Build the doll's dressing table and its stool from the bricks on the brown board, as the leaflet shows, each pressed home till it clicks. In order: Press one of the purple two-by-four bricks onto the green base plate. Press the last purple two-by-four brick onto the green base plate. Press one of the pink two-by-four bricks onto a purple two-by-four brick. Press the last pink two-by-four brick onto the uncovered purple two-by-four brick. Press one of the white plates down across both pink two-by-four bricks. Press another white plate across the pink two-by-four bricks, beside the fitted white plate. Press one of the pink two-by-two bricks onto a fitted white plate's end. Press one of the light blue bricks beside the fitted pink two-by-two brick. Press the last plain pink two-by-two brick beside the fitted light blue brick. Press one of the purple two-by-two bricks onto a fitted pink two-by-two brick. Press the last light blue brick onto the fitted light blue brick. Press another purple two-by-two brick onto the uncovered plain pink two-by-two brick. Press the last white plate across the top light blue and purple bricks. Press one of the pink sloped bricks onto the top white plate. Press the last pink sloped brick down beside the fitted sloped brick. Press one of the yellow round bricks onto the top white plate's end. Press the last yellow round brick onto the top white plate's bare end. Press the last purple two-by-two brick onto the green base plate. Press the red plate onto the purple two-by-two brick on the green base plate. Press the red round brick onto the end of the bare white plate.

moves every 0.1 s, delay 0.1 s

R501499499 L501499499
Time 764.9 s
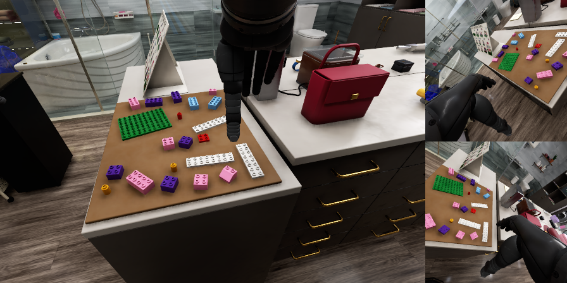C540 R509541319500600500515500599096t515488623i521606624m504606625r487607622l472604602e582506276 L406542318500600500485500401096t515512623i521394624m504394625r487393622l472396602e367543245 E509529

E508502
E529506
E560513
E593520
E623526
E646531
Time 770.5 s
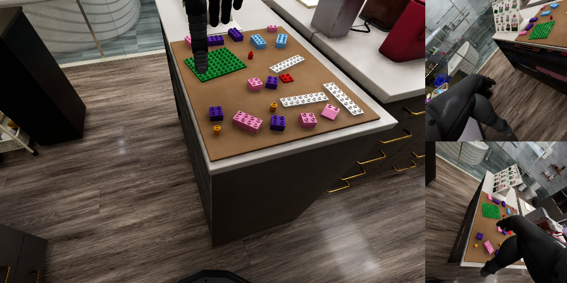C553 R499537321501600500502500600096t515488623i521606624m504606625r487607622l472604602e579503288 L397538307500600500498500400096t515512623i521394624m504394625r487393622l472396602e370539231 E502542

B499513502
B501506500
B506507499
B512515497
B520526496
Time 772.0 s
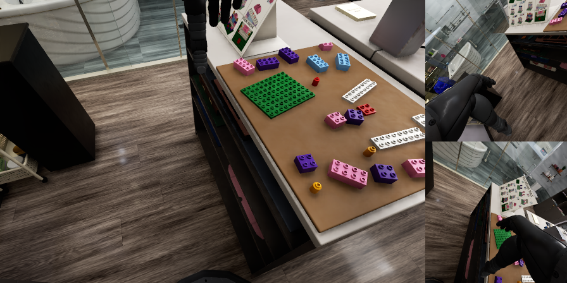C553 R498537321500600500502500600096t515488623i521606624m504606625r487607622l472604602e579503286 L397538307500600500498500400096t515512623i521394624m504394625r487393622l472396602e369539228 E502542

B529536494
B523528495
B516520496
B508511498
B505505498
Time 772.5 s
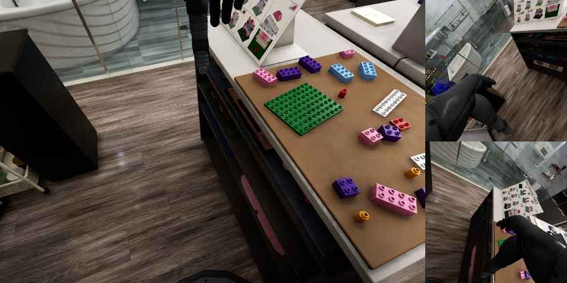C553 R499537321500600500502500600096t515488623i521606624m504606625r487607622l472604602e578502286 L397538307500600500498500400096t515512623i521394624m504394625r487393622l472396602e368538229 E502542

B509505494
B519511487
B530518481
B540524475
B548528470
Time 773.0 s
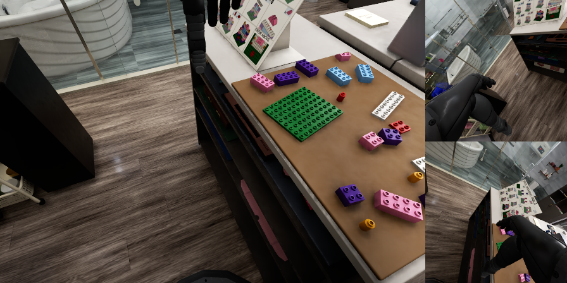C553 R498537322500600500502500600096t515488623i521606624m504606625r487607622l472604602e575503288 L396538308500600500498500400096t515512623i521394624m504394625r487393622l472396602e367539229 E502542

B554531466
B558533464
B560534462
B561534461
B559534462
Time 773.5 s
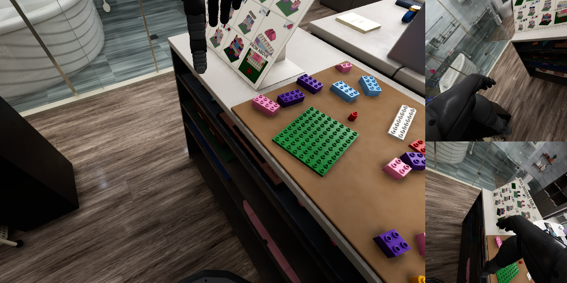C553 R498537321500600500502500600096t515488623i521606624m504606625r487607622l472604602e577503286 L397538307500600500498500400096t515512623i521394624m504394625r487393622l472396602e368539225 E502542

B556532465
B550529468
B545526472
B536521477
B527516483
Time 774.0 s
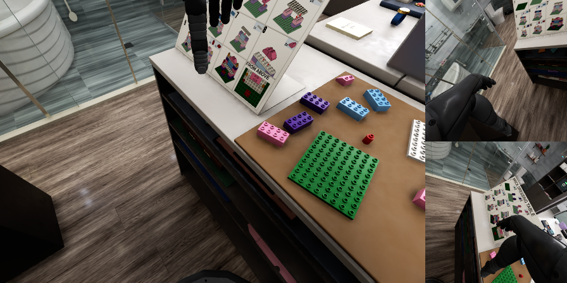C553 R499537321500600500502500600096t515488623i521606624m504606625r487607622l472604602e577502285 L397538307500600500498500400096t515512623i521394624m504394625r487393622l472396602e368539226 E502542

B516510489
hold
hold
hold
hold
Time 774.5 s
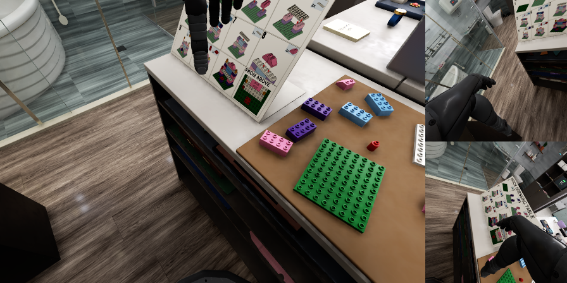C553 R499536320500600500502500600096t515488623i521606624m504606625r487607622l472604602e576502287 L397538306500600500498500400096t515512623i521394624m504394625r487393622l472396602e367539230 E502542

hold
hold
hold
hold
hold
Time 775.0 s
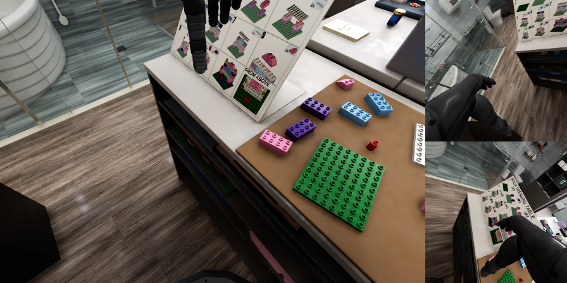C553 R498537321500600500502500600096t515488623i521606624m504606625r487607622l472604602e576503287 L396538307500600500498500400096t515512623i521394624m504394625r487393622l472396602e367539230 E502542

B503503495
B509509482
L500500501 B519518463
B527526447
B534532436
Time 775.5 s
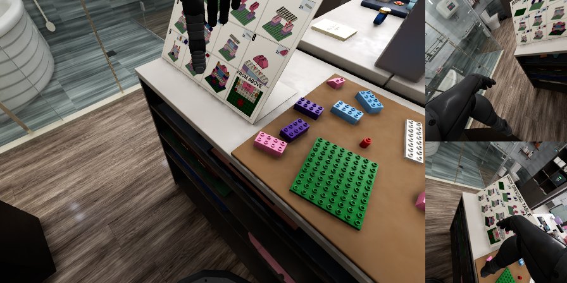C553 R498536321500600500502500600096t515488623i521606624m504606625r487607622l472604602e575503289 L396538307500600501498501400096t515512623i521394624m504394625r487393622l472396602e367540228 E502542

B537534431
B536533433
B531529440
B524522454
B515514470
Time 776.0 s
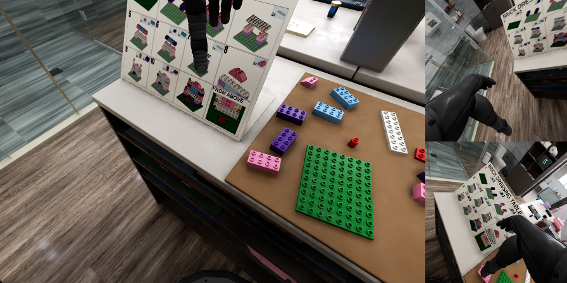C553 R499537321501600499502501600096t515488623i521606624m504606625r487607622l472604602e577502287 L397539307500600499498499400096t515512623i521394624m504394625r487393622l472396602e369538225 E502542

B506505487
B500501489
B500502479
B501505461
B502508448
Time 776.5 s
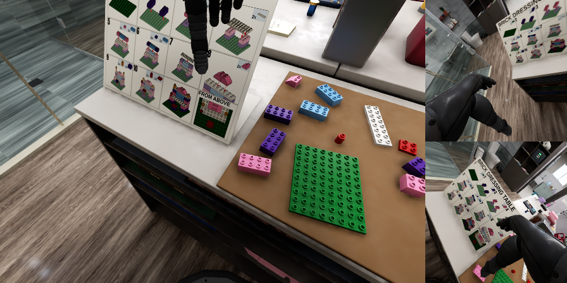C553 R498536321500600500502500600096t515488623i521606624m504606625r487607622l472604602e575503289 L397537307500600501498501400096t515512623i521394624m504394625r487393622l472396602e366539229 E502542

B502509437
B503510428
B503510423
B503510422
B503510422
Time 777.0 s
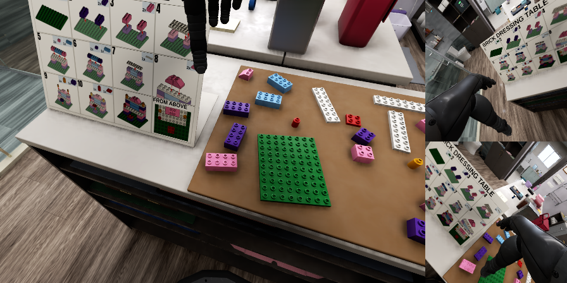C553 R498537321500600500502500600096t515488623i521606624m504606625r487607622l472604602e574503290 L397538307500600500498500400096t515512623i521394624m504394625r487393622l472396602e367539226 E502542

B503510426
B503509434
B502507444
R501499499 B501505457
B501504471
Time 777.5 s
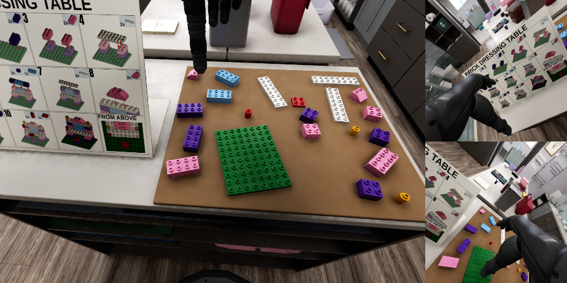C553 R498537321500600500502500600096t515488623i521606624m504606625r487607622l472604602e575503288 L397538307500600500498500400096t515512623i521394624m504394625r487393622l472396602e367539228 E502542

B501502486
hold
hold
hold
hold
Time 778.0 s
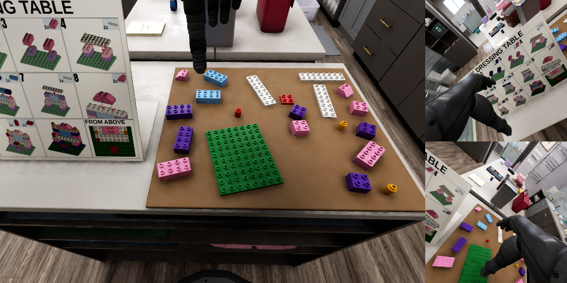C553 R498537321500600500502500600096t515488623i521606624m504606625r487607622l472604602e576503288 L397538307500600500498500400096t515512623i521394624m504394625r487393622l472396602e367539230 E502542

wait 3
L501499499
L500500498500499499500
L499501498e499505499
L499503498500498499500e499505498
L499503498500498499500e499505497
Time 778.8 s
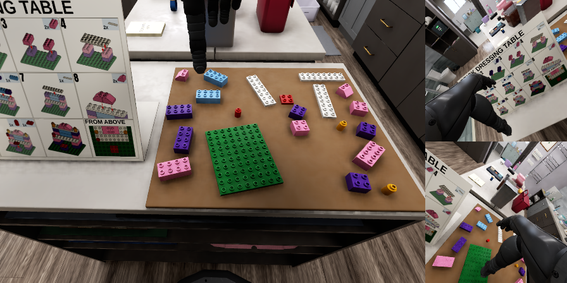C553 R498537321500600500502500600096t515488623i521606624m504606625r487607622l472604602e576503288 L396539307501600500499500400096t515512623i521394624m504394625r487393622l472396602e367540230 E502542

L500504497500497498500e499506498
L500504497500497498500e499507498
L500505498500497497500e499508499
L500506498499498497500e499508500
L501507499499498497500e499509502
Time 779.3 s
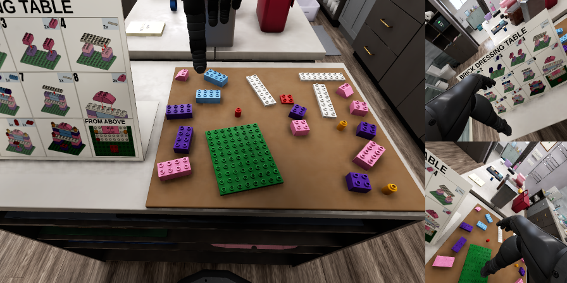C553 R498537321500600500502500600096t515488623i521606624m504606625r487607622l472604602e576503288 L396541306505600500503500400096t515512623i521394624m504394625r487393622l472396602e366542229 E502542

L502507499499497497500e499509502
L504507500500497497500e499510503
L505507501500498497500e499510505
L507507501500499498500e499509505
L508507502499499498500e499509506
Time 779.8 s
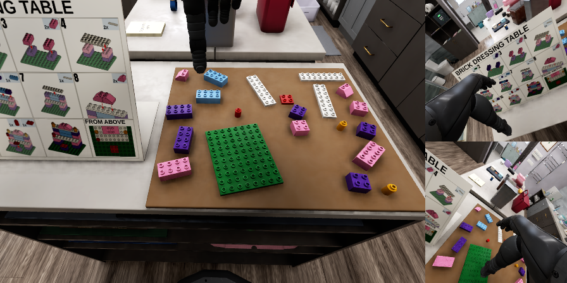C553 R498537321500600500502500600096t515488623i521606624m504606625r487607622l472604602e576503288 L397546306510599499507498400096t515512623i521394624m504394625r487393622l472396602e366547230 E502542

L509506503499499498500e499507507
L510505504499499498500e500507508
L512504504500499498500e500505508
L514504503e500504508
L514503504e501503509
